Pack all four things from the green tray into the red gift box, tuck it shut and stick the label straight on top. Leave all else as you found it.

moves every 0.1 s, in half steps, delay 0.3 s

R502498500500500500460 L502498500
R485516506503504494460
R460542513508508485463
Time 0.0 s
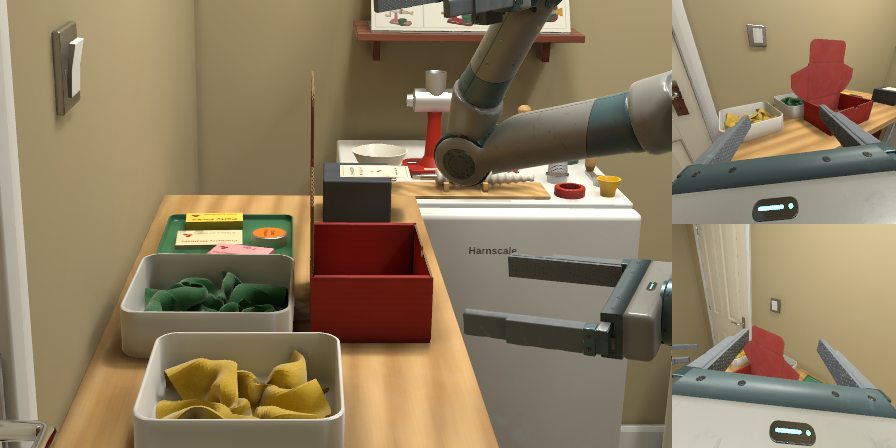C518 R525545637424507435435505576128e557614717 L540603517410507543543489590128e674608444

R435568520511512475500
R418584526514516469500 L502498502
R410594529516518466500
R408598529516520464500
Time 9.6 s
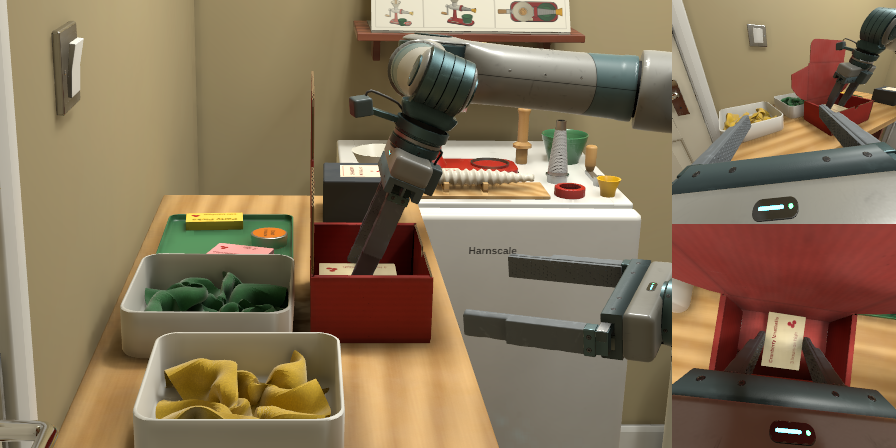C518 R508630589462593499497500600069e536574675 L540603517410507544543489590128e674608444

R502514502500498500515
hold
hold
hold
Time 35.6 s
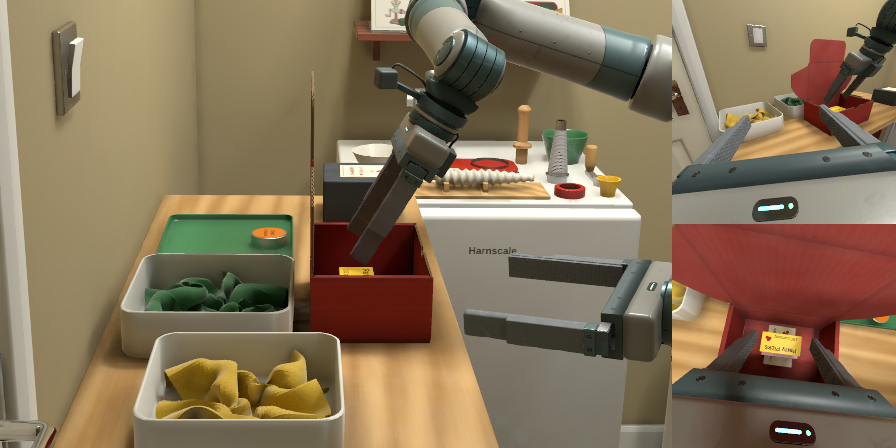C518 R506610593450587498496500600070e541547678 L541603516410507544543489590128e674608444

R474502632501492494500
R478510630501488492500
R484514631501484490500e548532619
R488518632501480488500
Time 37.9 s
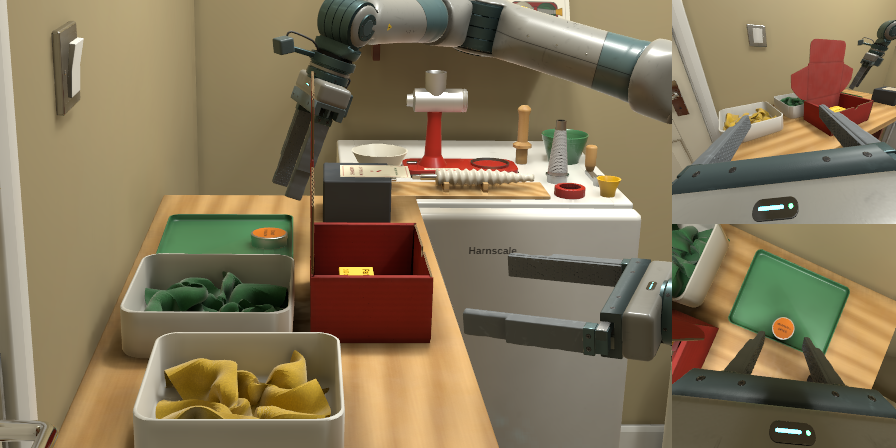C518 R481617655467594490470500596070e559561727 L540603517410507544543489590128e674608444

R496518498
R489538495
R481558494
R477564493
R481562494
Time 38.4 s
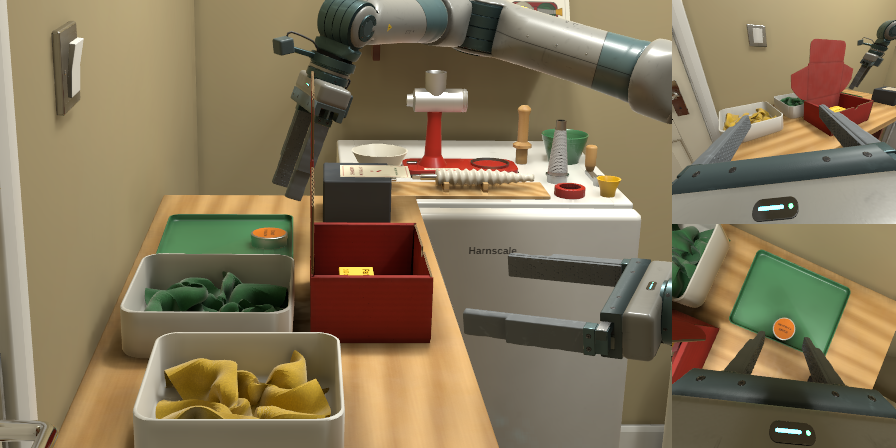C518 R481618655467594490470500596070e559562726 L540603517410507543543489590128e674608444

R483554494
R486546496
R488538497
R492524497
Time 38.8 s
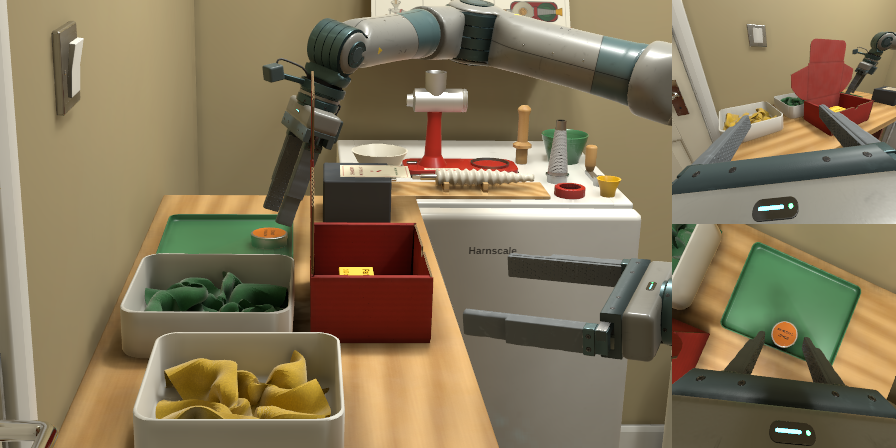C518 R477629654467594490470500596070e556566724 L540603517410507543543489590128e674608444

hold
hold
R502498500500500500497
hold
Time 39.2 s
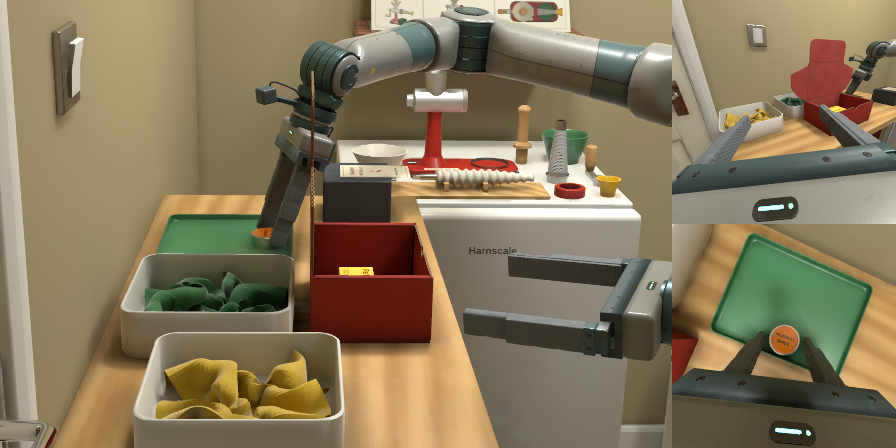C518 R475635653467594490470500596070e555569723 L540603517410507543543489590128e674608444

R502498500500500500497
hold
R502498500500500500497
hold
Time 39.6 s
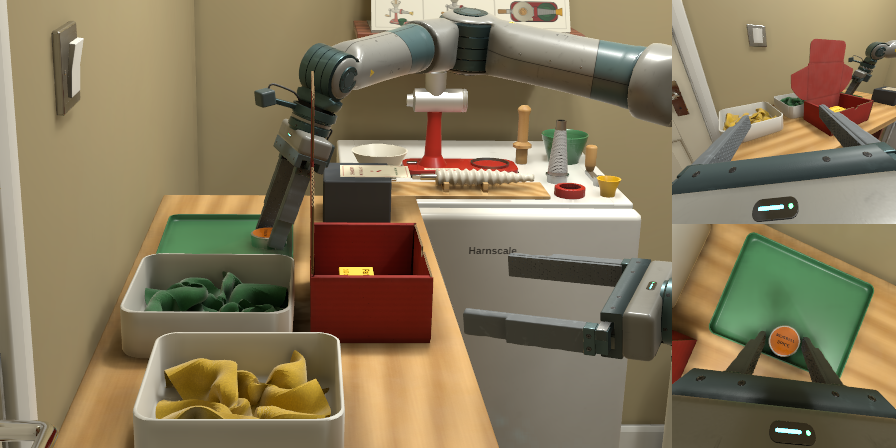C518 R475635653467594490470500596064e555569723 L540603517410507544543489590128e674608444

R502498500500500500497
hold
R502498500500500500497
hold
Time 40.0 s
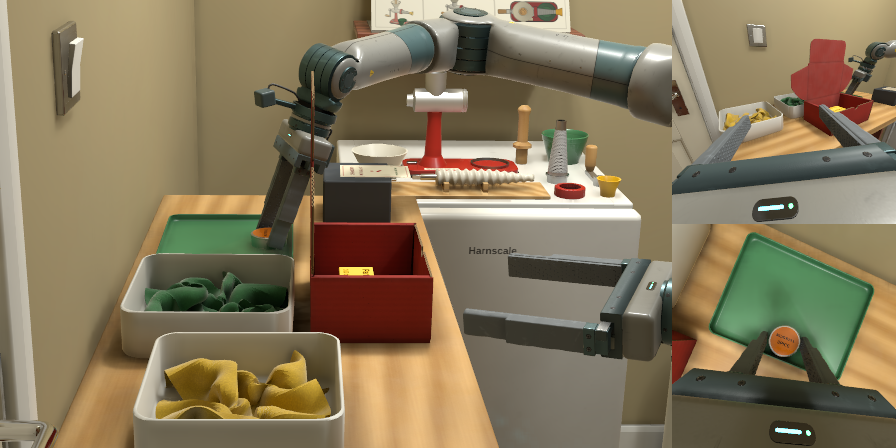C518 R475635653467594490470500596058e555569723 L540603517410507543543489590128e674608444

R502498500500500500497
hold
R502498500500500500497
hold
hold
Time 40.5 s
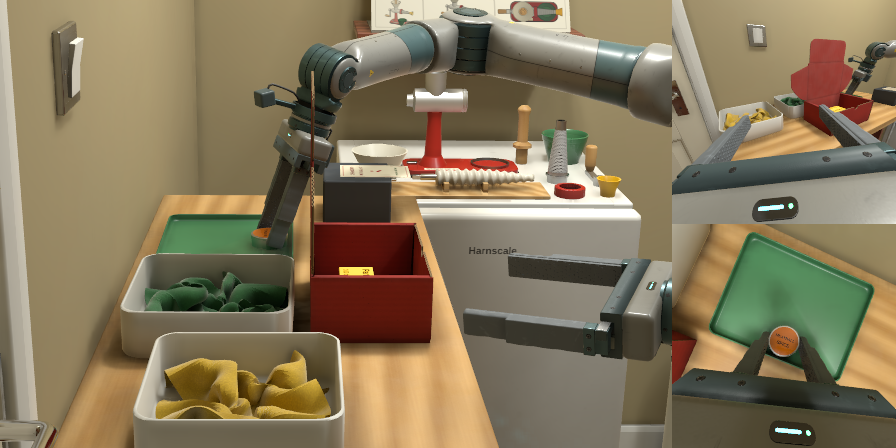C518 R475635653468594490470500596054e555569722 L540603517410507544543489590128e674608444

R502468500
R504436500e502468496
R512398499
R529384495
R562398485
R594428475500504500500
R610456453500508500500
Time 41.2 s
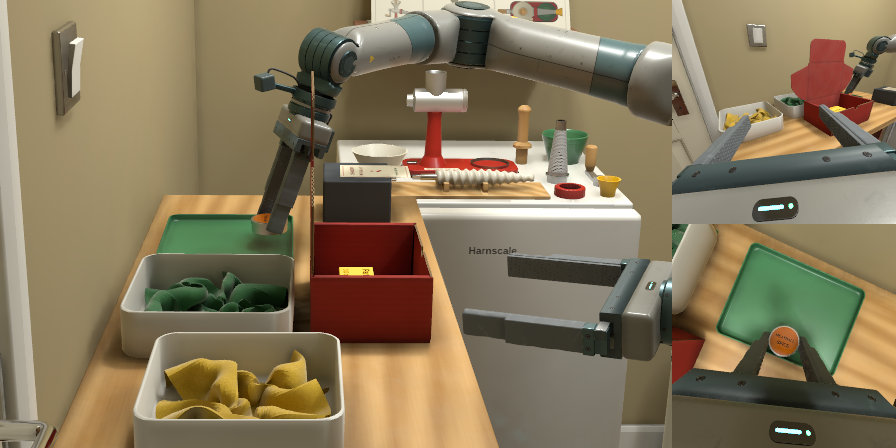C518 R475625653467594490470500596054e556563723 L540603517410507544543489590128e674608444

R613472433500514500500
R605480412500518500500e482466464
R595482399500520498500e467460438
R579484385500520498500e456456416
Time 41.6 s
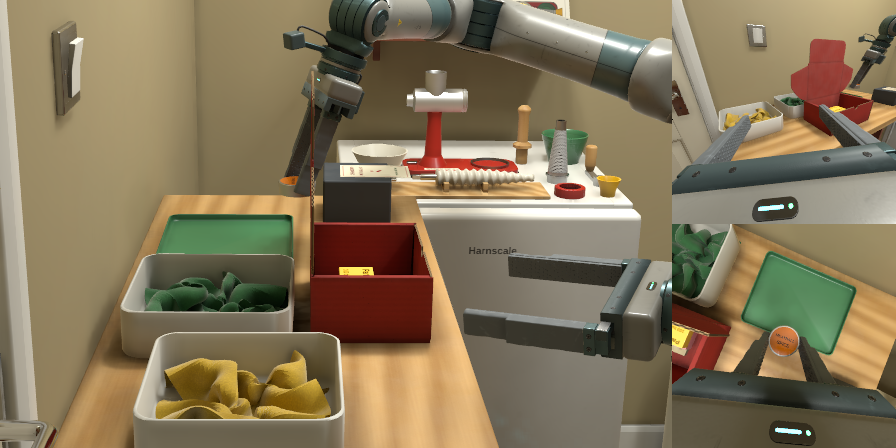C518 R490613648467594490473500596054e559558725 L540603517410507544543489590128e674608444

R561484377500520498500e448458395
R542488368500516500500e446462381
R527492364500514500500e447466369
R511494362500512500500e452472361
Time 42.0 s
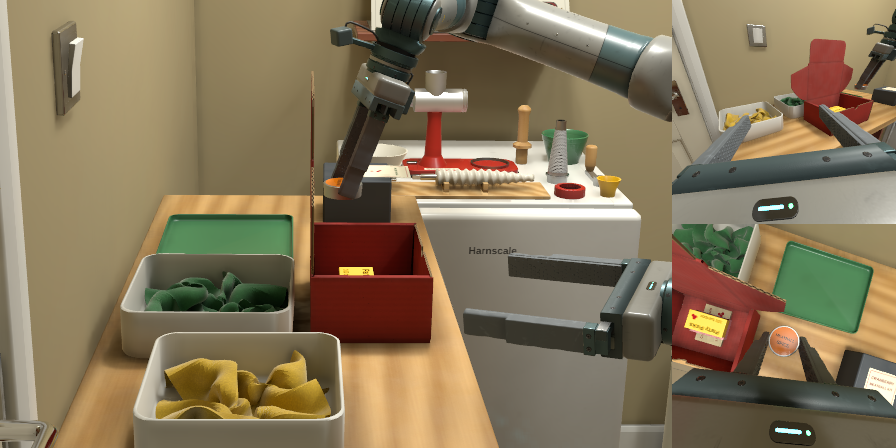C518 R505610631466594495484500599054e553551713 L540603517410507543543489590128e674608444

R503496363500510500500e459478358
R494496370498508500500
R492496386498506500500
R493496425
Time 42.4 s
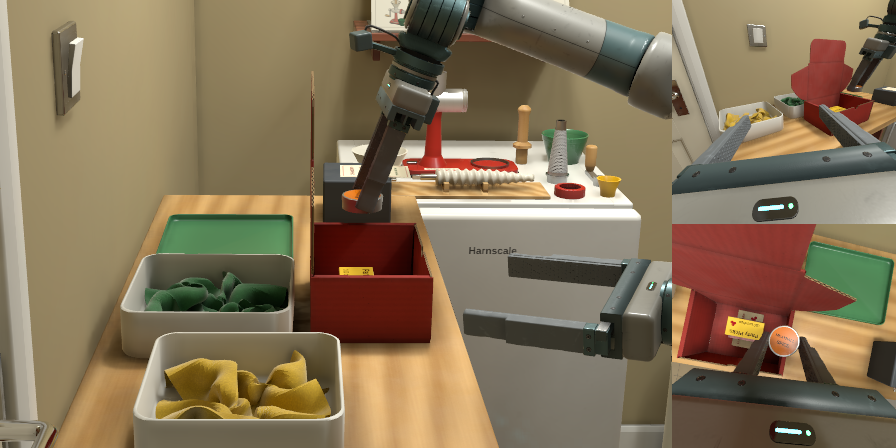C518 R509609608465594498493499600054e545545690 L540603517410507543543489590128e674608444

hold
R499498492
hold
R502498502
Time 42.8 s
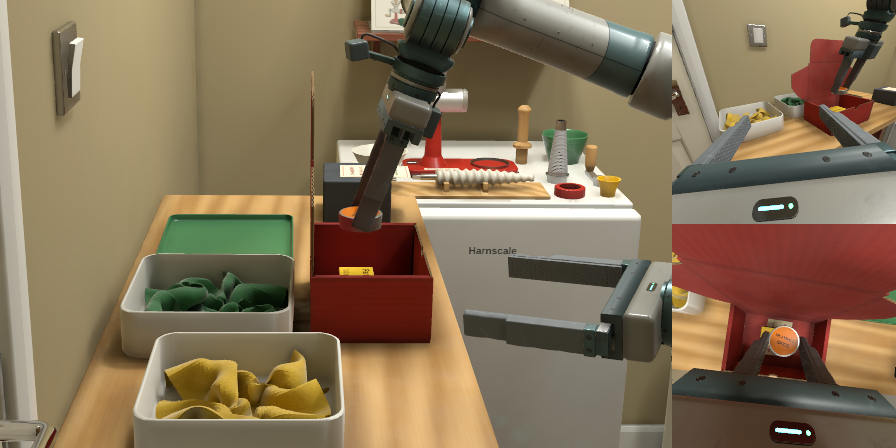C518 R508608590466594499496500600054e542544675 L540603516410507543543489590128e674608444

hold
hold
hold
R502498504
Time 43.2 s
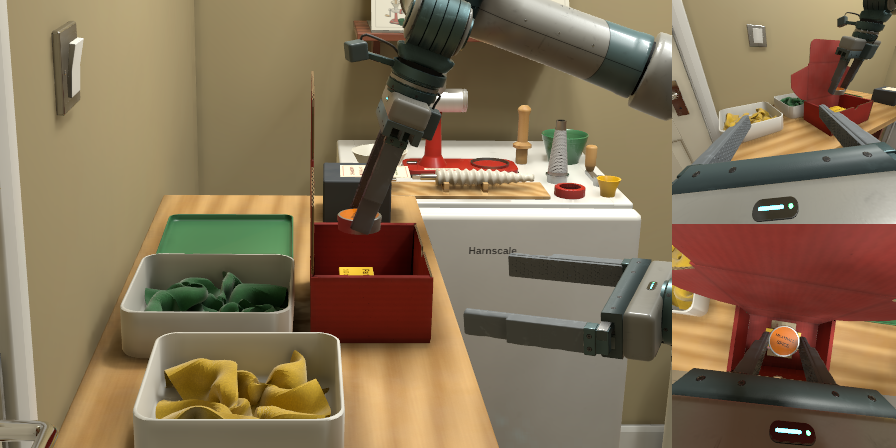C518 R508608589466594499496500600054e542544675 L540603517410507544543489590128e674608444

hold
hold
hold
R502526504
